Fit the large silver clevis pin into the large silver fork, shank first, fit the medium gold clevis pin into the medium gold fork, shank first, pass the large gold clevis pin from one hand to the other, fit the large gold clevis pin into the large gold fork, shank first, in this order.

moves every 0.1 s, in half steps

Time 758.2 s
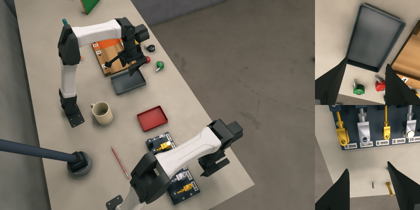C559 R529715310498600502449498586075 L453717434501600498448502585075

R500500500500500500460
R497498508502502498460
R491496519505504493460
R482498534506508489476
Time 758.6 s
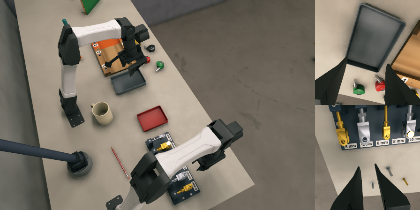C559 R529715311498600502449498586021 L453717434501600498448502585075

R469502550507514485500
R453502573508518479500
R440502591512522476500
R432502602512524474500
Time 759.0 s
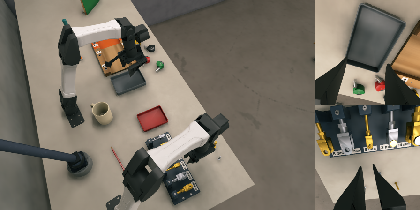C559 R520718320502600503452498588021 L453717434501600498448502585075

R429504608514524476500
R434504603514524478500
R439502589511522480500
R450510567507516485500
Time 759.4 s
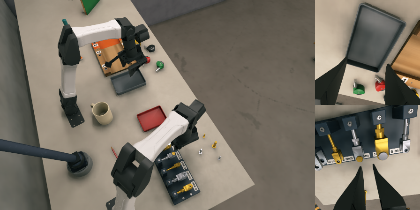C559 R507720334507600506456498590021 L453717434501600498448502585075

R464524545500512490500
R482528525497508493500
R494524511497506495500
R501522504
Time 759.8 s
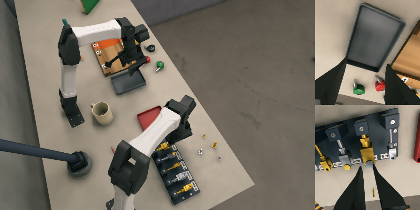C559 R503721338509599506458498591021 L453717434501600498448502585075

hold
R504518501496502497500
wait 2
R503518507498508498500
R504516515504520499500
R503518519506522499500
R502522514506516499500
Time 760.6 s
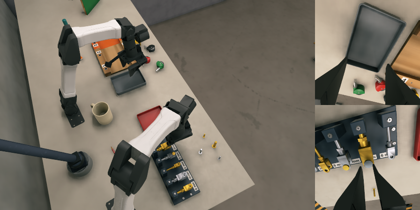C559 R503722339510599507462497592021 L453717434501600498448502585075

R502524511
R501526508
R501522506502504498500
R501518504
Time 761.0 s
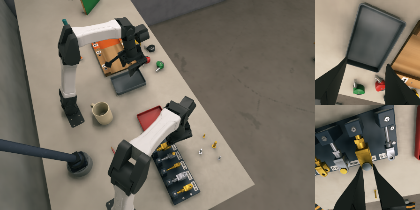C559 R503724340510599508465496593021 L453717434501600498448502585075

R500514502
R500514502500502500500
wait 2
R500514502500502500496
hold
R499514504500502500496
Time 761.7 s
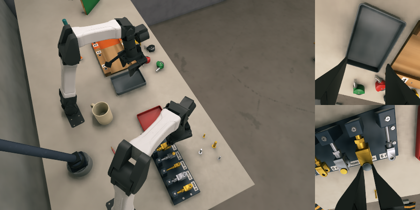C559 R503724340510599508465496593017 L453717434501600498448502585075

hold
R500506502500502500496
R496480497502502500500
R493450493502500500500
R490424486500500500500
R487402482498500502500
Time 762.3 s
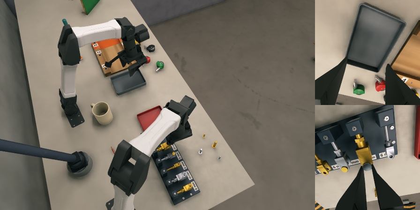C559 R503721339510599507464497593017 L453717434501600498448502585075

R491402478493498505500
R497416471491498507500
R499430457495494507500
R508448440499488506500
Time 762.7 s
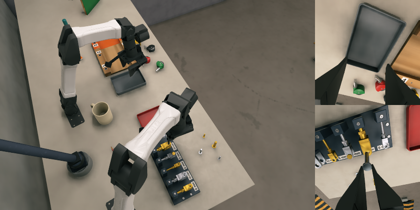C559 R504710338510599507464497593017 L453717434501600498448502585075

R532466420504484501500
R556470406511480494500
R563476387512478492500
R564484381512478490500
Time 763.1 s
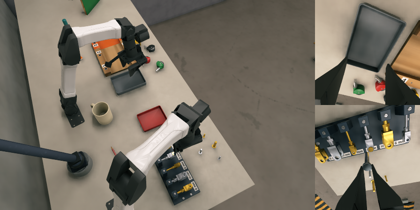C559 R512707323510599507461497592017 L453717434501600498448502585075

R556492392510478491500
R546496408507482493500
R533500437507486493500
R522504463509490493500
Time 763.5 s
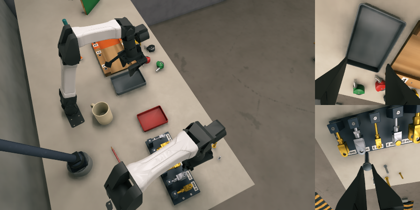C559 R519708308511599507458498591017 L453717434501600498448502585075

R511504484509494493500
R505502495509496495500
R502496502
R500492502
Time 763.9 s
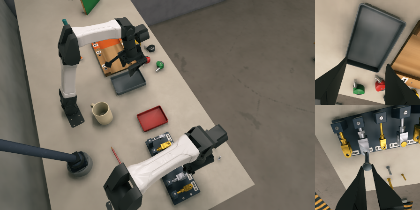C559 R520710306511599507457498590017 L453717434501600498448502585075

hold
hold
hold
hold
R504502499503486496500
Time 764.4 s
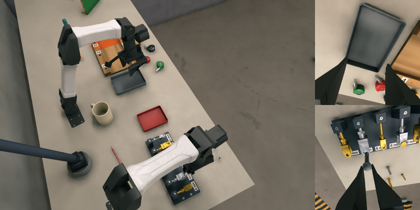C559 R519709306511599507457498590017 L453717434501600498448502585075

R507512495499478496500
R507514495
R505516497500486498500
R504514499500492498500
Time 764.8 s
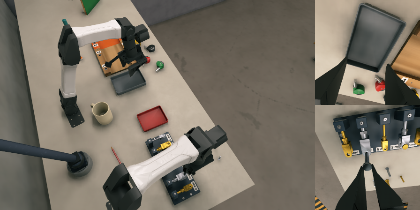C559 R519711306511599507452499588017 L453717434501600498448502585075

R506512501
R506512501
R506514501
R504516503
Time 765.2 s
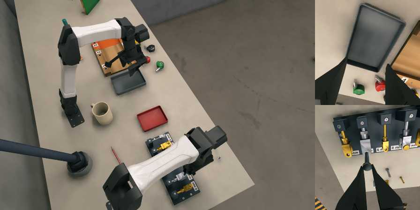C559 R520711306511599507451499587017 L453717434501600498448502585075

R504516503
R504516503
R504514501
R504512501
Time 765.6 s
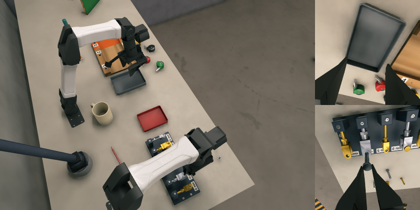C559 R520713306511599507451499587017 L453717434501600498448502585075

hold
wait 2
R506514503
R508522503503500496500
R512536504501500494500
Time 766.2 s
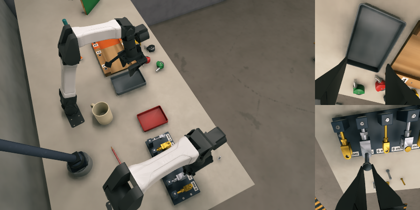C559 R520714306511599507451499587017 L453717434501600498448502585075

R513548504500498490500
R513560504497498491500
R513568504
R508560499497500495500
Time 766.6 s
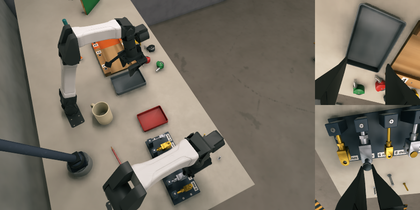C559 R519721306511599507451499587017 L453717434501600498448502585075

R504550499494502499500
R502536498494504499500
hold
hold
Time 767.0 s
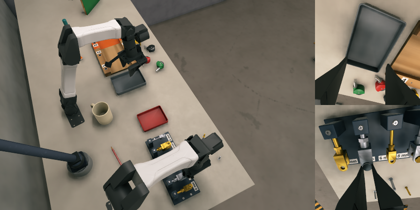C559 R519724306511599507451500587017 L453717434501600498448502585075

R503522496494502499510
R503522496494502499507
hold
R505522493
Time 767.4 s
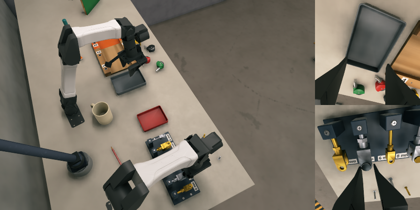C559 R519724306511599507451500587024 L453717434501600498448502585075

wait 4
R496484497498502500500
R490452500
R484450512496504501500
R481458529493510503494
R479478565498516498500
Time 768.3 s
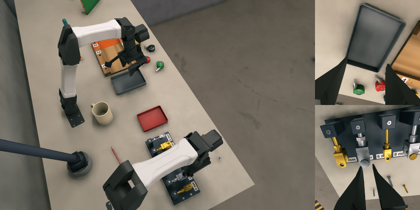C559 R519720308511599507451499587018 L453717434501600498448502585075

R472502595503522494500
R468518610503524496500
R467522612502522498500
R480516596503518496500
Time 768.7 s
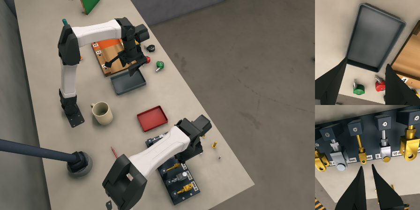C559 R511721321510599507455499589018 L453717434501600498448502585075

R494510574503512494500
R504504547503508492500
R511502530501504492500
hold
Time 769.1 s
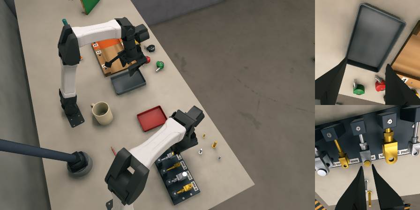C559 R508722328510599508457498590018 L453717434501600498448502585075

hold
hold
hold
R511512510501498496500
R505520505502496498500
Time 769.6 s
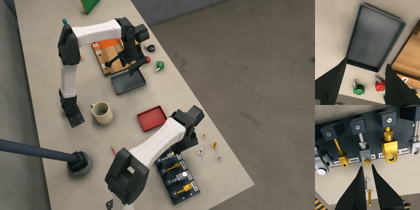C559 R509722329511599508457498590018 L453717434501600498448502585075

R506524503
R504528501
R500528498
R500524500
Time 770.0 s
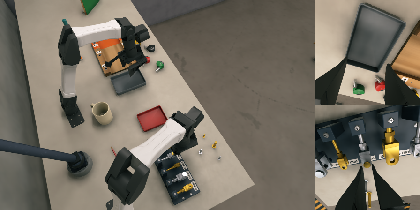C559 R509724328511599508457498590018 L453717434501600498448502585075

R502520500
R500516500
hold
hold
R502510500500496498496
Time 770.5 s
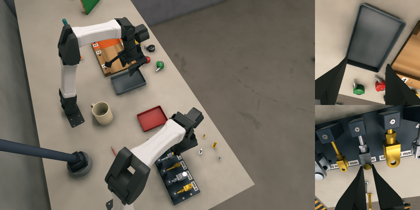C559 R509725328511599508457498590018 L453717434501600498448502585075

hold
R502510500500496498496
hold
R502506500
R498480498500498498500
R497448493502500498497
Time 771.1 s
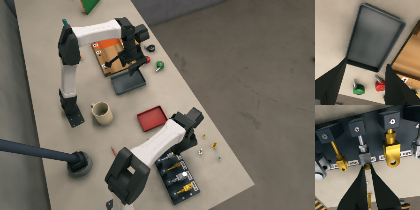C559 R509725328511599508457498590013 L453717434501600498448502585075

R490422488500500500497
R485400481498500502497
R486390475498500502497
R489396466500498500497
